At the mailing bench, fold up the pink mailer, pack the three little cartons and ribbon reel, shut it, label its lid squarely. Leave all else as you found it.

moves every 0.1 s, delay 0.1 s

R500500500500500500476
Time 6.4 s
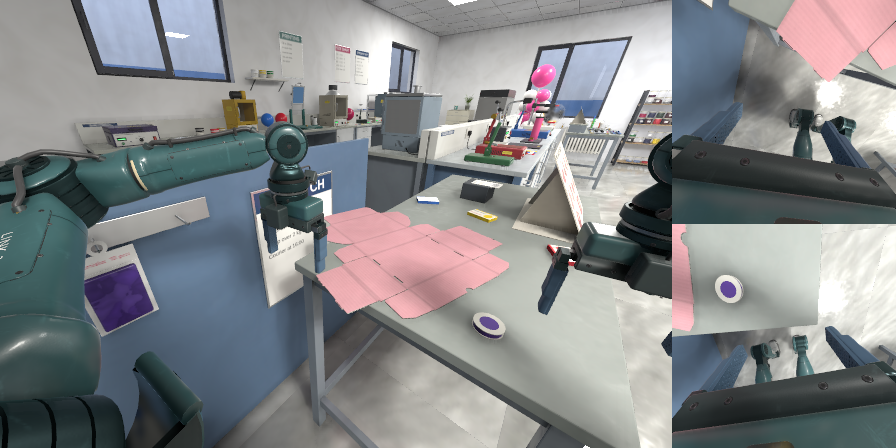C526 R586563309500600501584500445110e614521240 L481567353501600500584499445110e412525324 E533526

R494505510502500498500
R486513525506500496500
R480519535509500494500
R478520537510500494500
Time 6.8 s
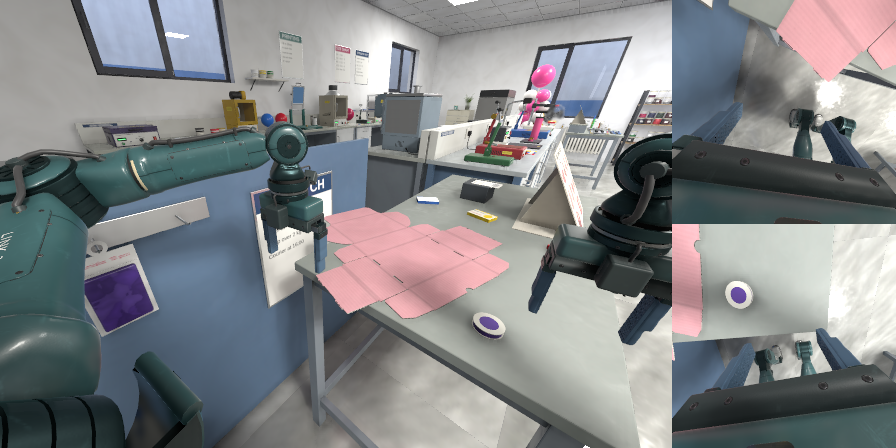C526 R583566314503600505584500445086e612522243 L481567353501600500584499445110e412525324 E533526

R478520537510500494500
R479519537510500493500
R484514527507500495500
R492507513
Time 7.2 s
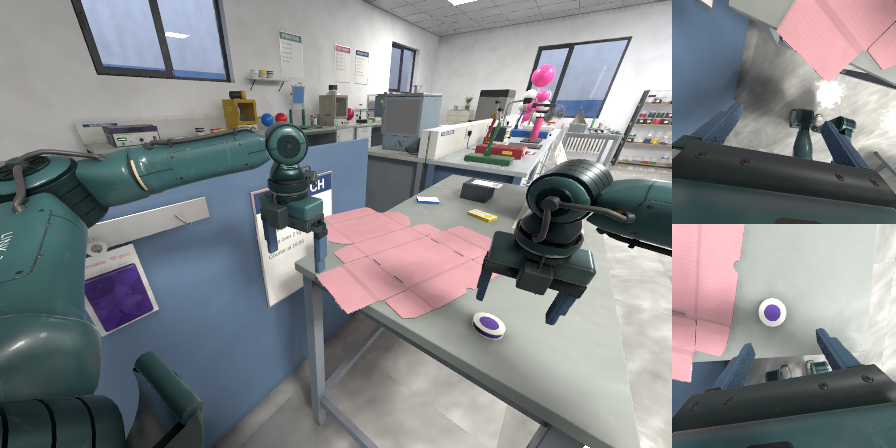C526 R573575331513597520584500445086e603524254 L481567352501600500584499445110e412525324 E533526

hold
R501499500501500500500
hold
R500500500500500500494
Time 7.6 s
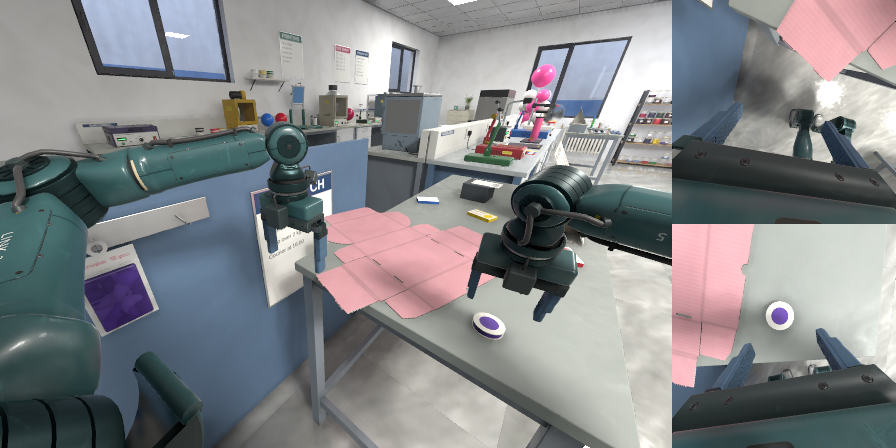C526 R572576333514597521584500445086e601525256 L481567353501600500584499445110e412525324 E533526

R502511505
R505529512500500500491
R507538515
R507534513
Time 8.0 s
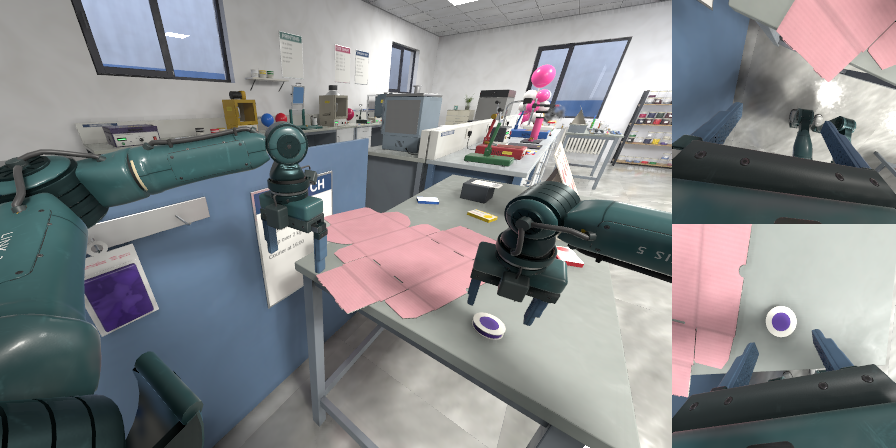C526 R573581336514597521584500445076e601528258 L481567353501600500584499445110e412525324 E533526

R505527510
R504523507
R502515503
R501506501
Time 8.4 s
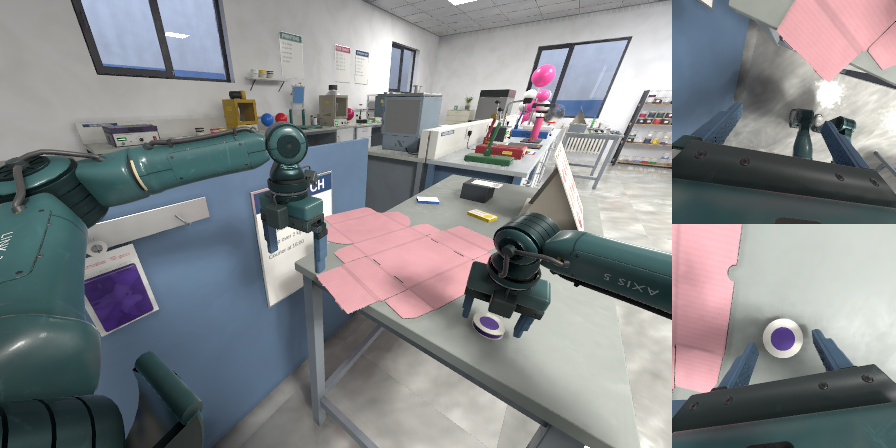C526 R575595340514597521583500445076e599535260 L481567352501600500584499445110e412525324 E533526

hold
R500500500500500500470
hold
hold
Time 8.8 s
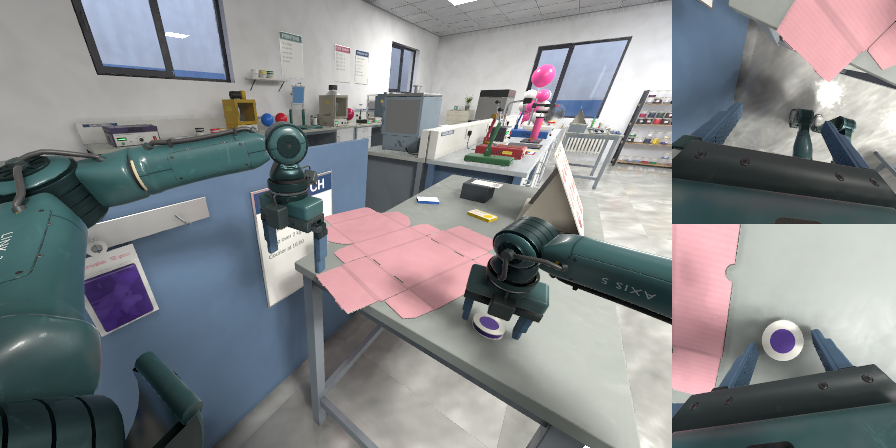C526 R576596340514597522584500445070e599536261 L481567353501600500584499445110e412525324 E533526

hold
hold
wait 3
R500499500
R500496500e500493500 L500496500e500496500
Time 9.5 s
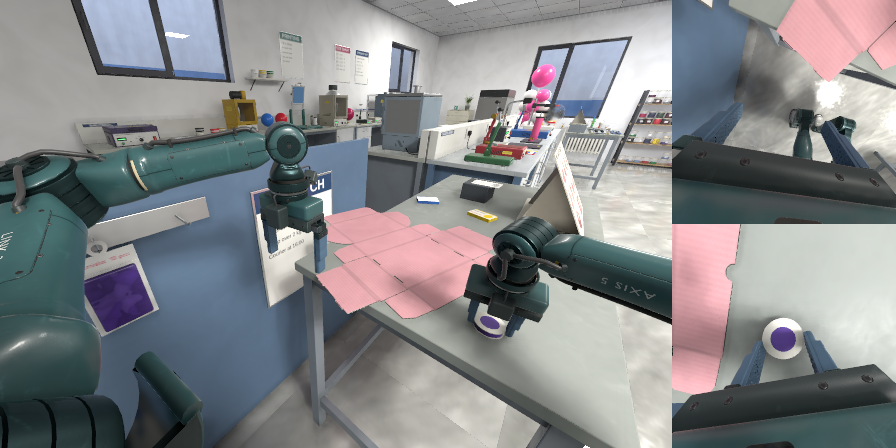C526 R576596340514597521584500445054e599536261 L481567353501600500584499445110e412525324 E533526

R500489500e500486500 L500489500e500489500
R500482500e500481500 L500482500e500482500
R500478500e500478500 L500478500e500478500
R500473500e500475499 L500473500e501476500
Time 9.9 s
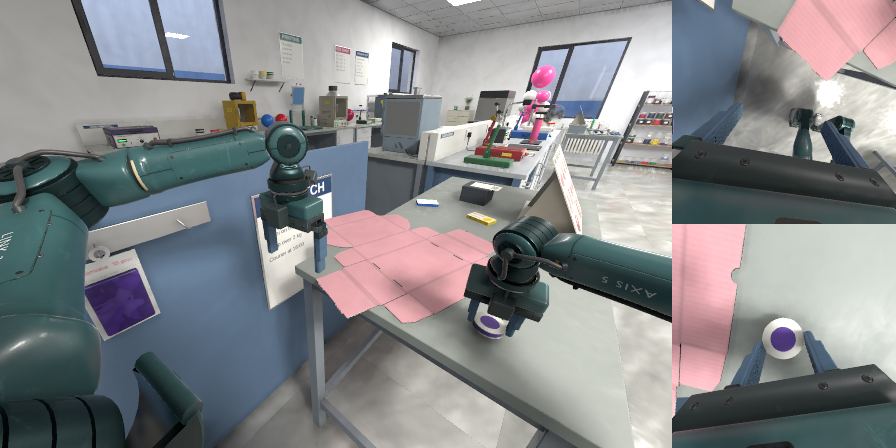C526 R575595340514597522584500445054e599535261 L481566353501600500584499445110e412525324 E533526

R500474500e500476499 L500474500e501477500
R500477500e500478500 L500477500e500479500
R500478500e500478500 L500478500e500479500
R500478500e500479500 L500479500e500479500
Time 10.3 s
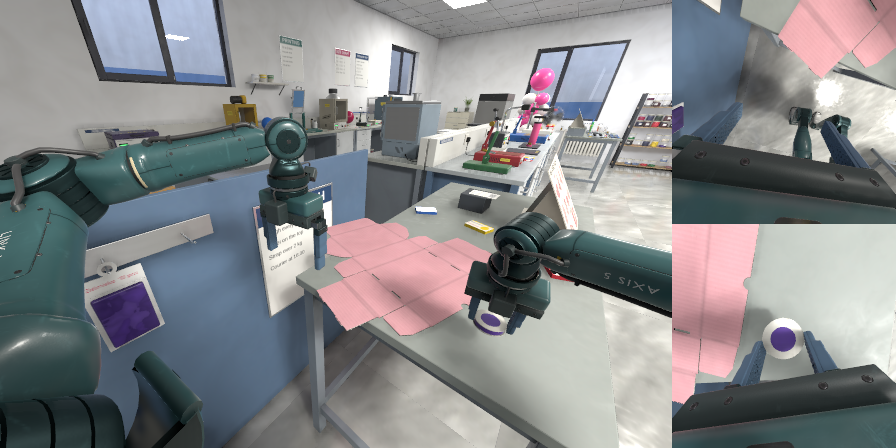C526 R575594340514597522584500445054e599534261 L481565353501600500584499445110e412524324 E533526

R500480500e500480500 L500480500e500479500
R500480500e500479500 L500479500e500478500
R500479500e500479500 L500479500e500478500
R500479500e500479500 L500480500e500479500
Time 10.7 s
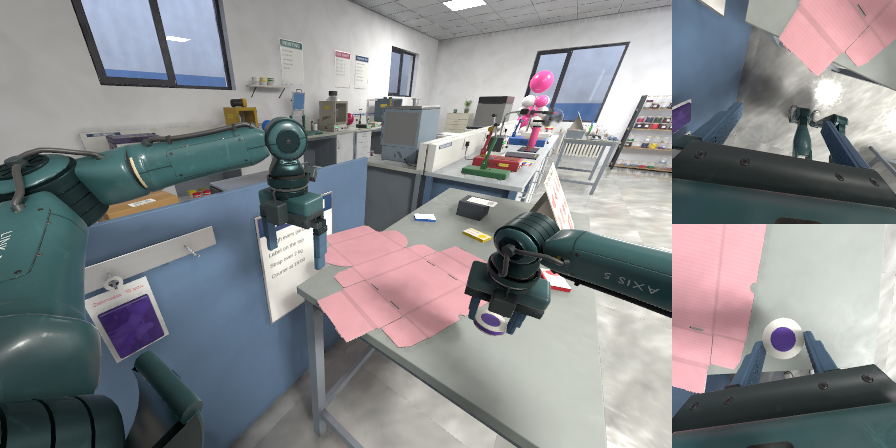C526 R575594340514597521584500445054e599534261 L481565353501600500584499445110e412524324 E533526

R500480500e500479500 L500480500e500479500
R500482500e500480500 L500482500e500480500
R500488500e500485500 L500488500e499484500
R500495500 L500495500
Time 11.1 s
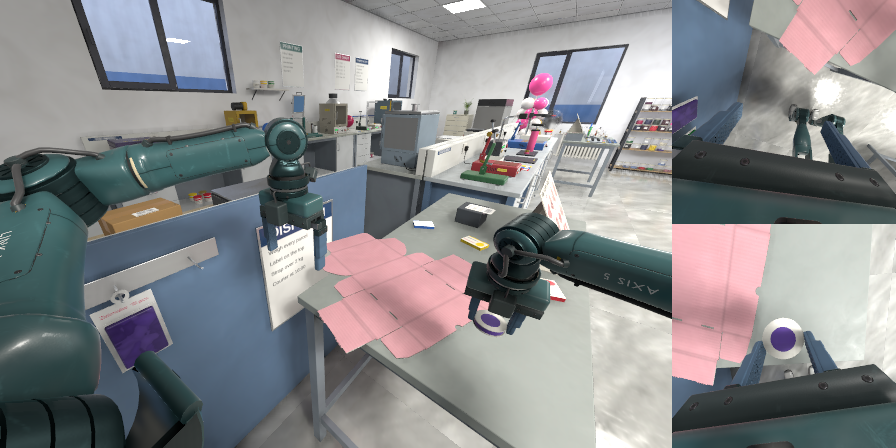C526 R575594340514597522584500445054e599534261 L481565353501600500584499445110e412524324 E533526

hold
hold
hold
hold
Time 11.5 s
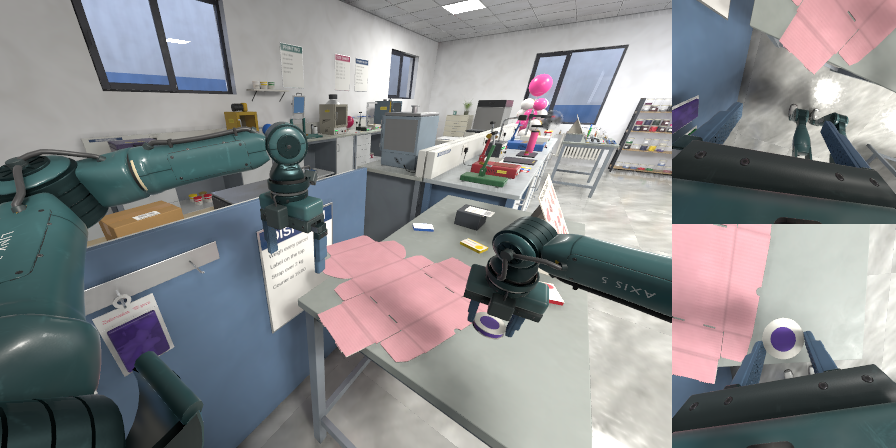C526 R575596340514597521584500445054e599535261 L481567353501600500584499445110e412525324 E533526

hold
L501500501
L502501503501502499500
L503503505503504498500
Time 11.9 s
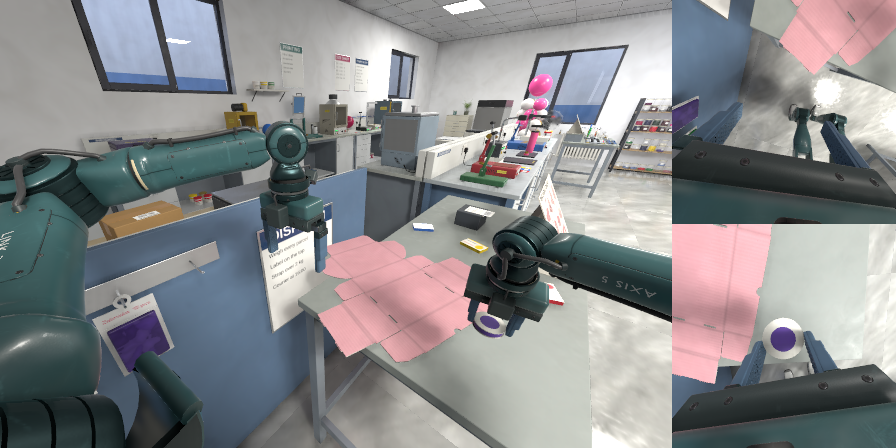C526 R575595340514597521584500445054e599535261 L481566353501600500584499445110e412525324 E533526

L504504509504505496500
L506505512505507495500
L507506516507509495500
L508507519509511494500
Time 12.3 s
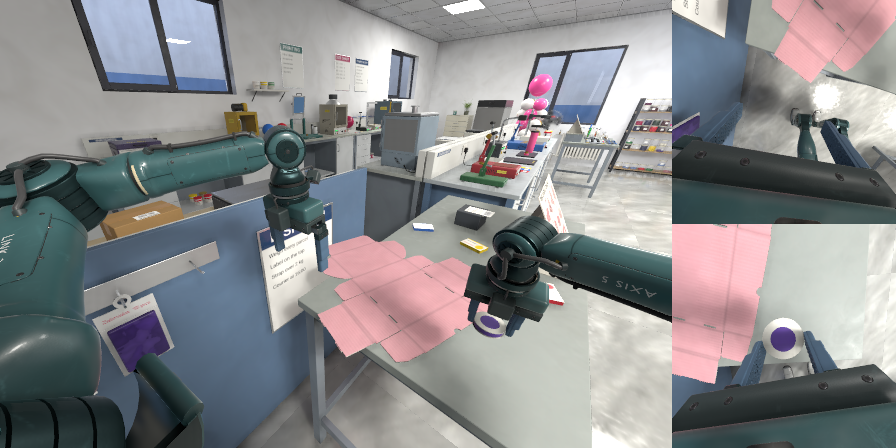C526 R575595340514597522584500445054e599535261 L483568357507600507578499438110e411526324 E533526

L509507522511513493500
L509506524514516494500
L510505527516518494500
L511504529518519494500
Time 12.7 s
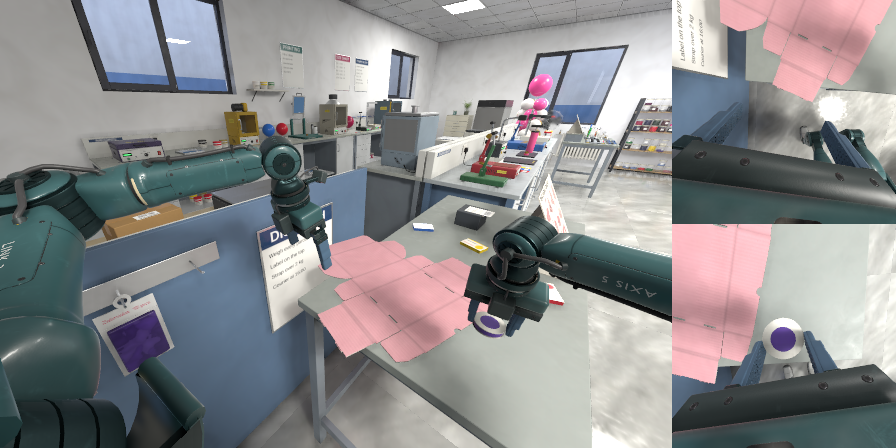C526 R576595340514597522584500445054e599535261 L486571366517597519566503425110e410529324 E533526

L510503531521520495500
L509500532524522497500
L509497532526524499500
L509493533530526501500
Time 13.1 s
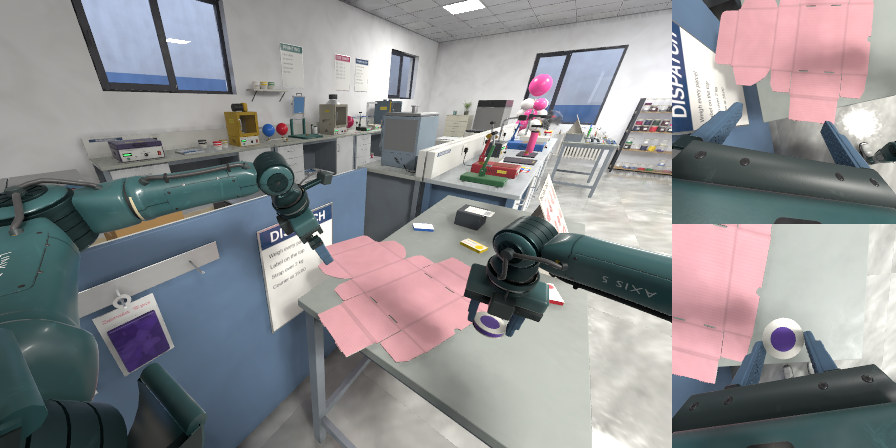C526 R576595340514597522584500445054e599535261 L491572379532586540542525413110e407533322 E533526

L509489532534527504500
L509484530538528507500
L511479526542529510500
L514473522547529513500
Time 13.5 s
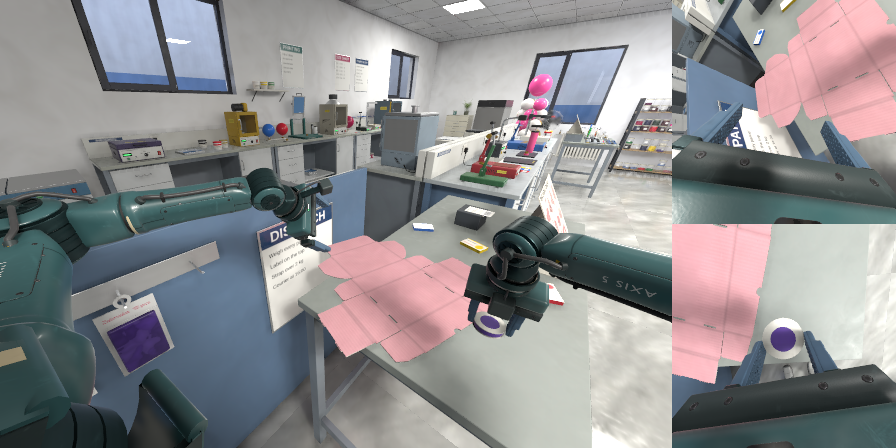C526 R575595340514597522584500445054e599535261 L495568392548563560505567426110e404537320 E533526

L518467515551530516500
L523465506552529519500
L527466497552528520500
L531470488551527520500
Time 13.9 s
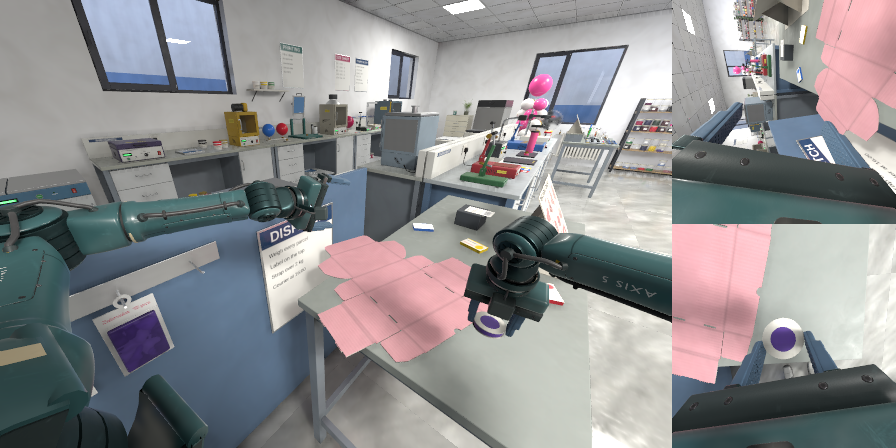C526 R576595340514597522584500445054e599535261 L502555399566528569466594495110e403539320 E533526

L533475481549526520500
L533482475547525520500
L533490470547526521500
L530501467545526522500e510497508
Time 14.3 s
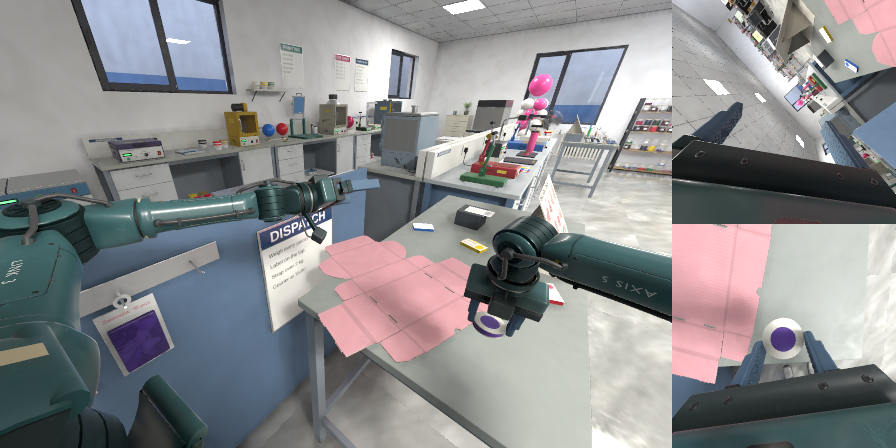C526 R575595340514597521584500445054e599535261 L516544391586505551455555570110e406538322 E533526

L526511467543526522500
L521521467542526522500
L516527469541526523500
L509534473538526524500
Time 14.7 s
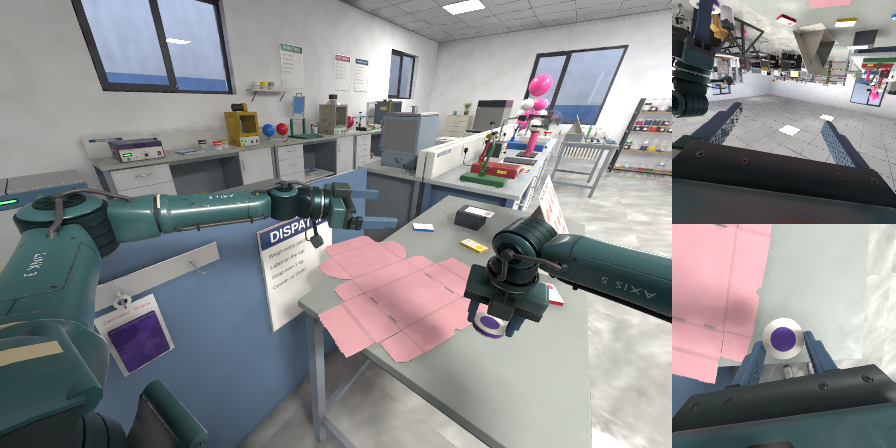C526 R576596340514597521584500445054e599535261 L528550375597515516488476596110e411537326 E533526

L502538479536526524500e513498508
L496541485534525524500e511501507
L491542490532524524500e512499507
L486540496529523524500e511497506
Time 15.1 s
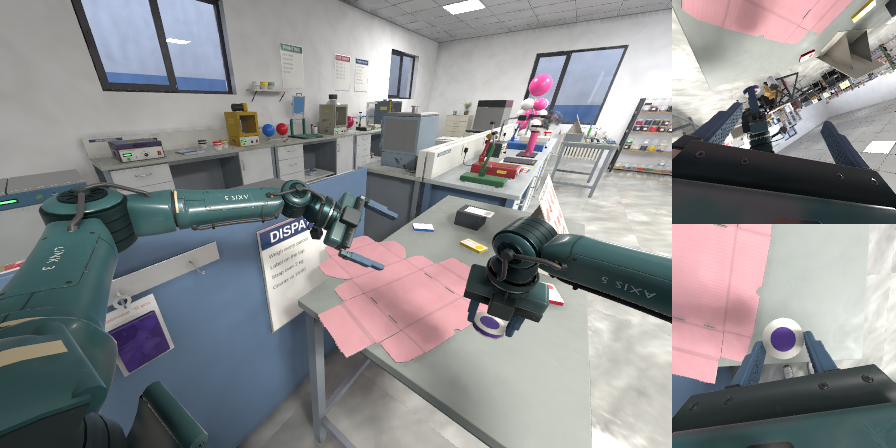C526 R575596340514597521584500445054e599535261 L529566367588547497537435566110e416536329 E533526

L482538502527522524500e510498505
L478535506525521524500e510498505
L476530510522519523500e510499505
L476525513519517522500e511497505
